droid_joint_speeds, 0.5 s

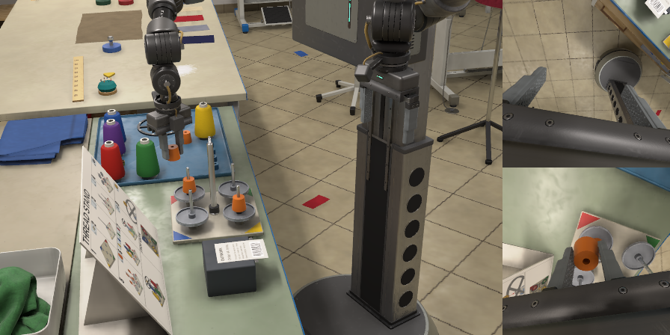R joints 88 14 -111 83 -69 1 61, 549 -132 161, 0 0 -100, -99 -14 0, 34. L joints -13 125 12 125 -66 25 138, 367 478 412, 0 0 -100, 0 -100 0, 110. Torso joints 891. Base. Camera 1231 1393 984, -46 -76 -47, -85 53 -3

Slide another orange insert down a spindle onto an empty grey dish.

[-0.04, -0.65, -0.10, -0.85, 0.01, 0.28, -0.16, 1.00, 0.00, 0.00, 0.00, 0.00, 0.00, -0.01, 0.00, 0.00, 0.002, 0.000, 0.000, 0.000]
